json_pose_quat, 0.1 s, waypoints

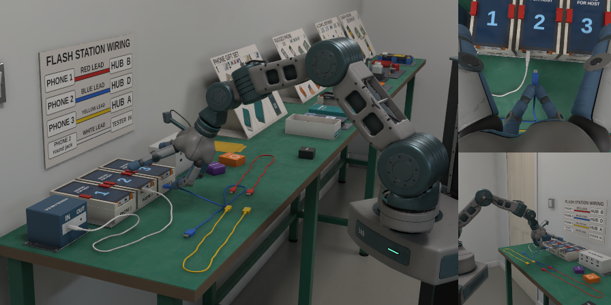R 483 -367 73, 34 -34 -88, -94 -5 -34, 117, tips 0 -126 136, 128 0 134, 0 10 153, -9 0 153. Base. Camera 1118 1113 645, -45 -84 -29, -89 46 3
{"arm": {"position": [0.483, -0.367, 0.073], "rotation": [0.001, -0.680, 0.690, -0.247], "gripper": 0.117, "thumb": [0.000, -0.126, 0.136], "index": [0.128, 0.000, 0.134], "middle": [0.000, 0.010, 0.153], "ring": [-0.009, 0.000, 0.153]}, "base": [0.000, 0.000, 0.000]}

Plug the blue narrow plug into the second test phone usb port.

{"arm": {"position": [0.489, -0.382, 0.062], "rotation": [-0.014, -0.652, 0.717, -0.244], "gripper": 0.102, "thumb": [0.000, -0.126, 0.135], "middle": [0.000, -0.001, 0.147], "ring": [0.001, 0.000, 0.147]}, "base": [0.000, 0.000, -0.001]}
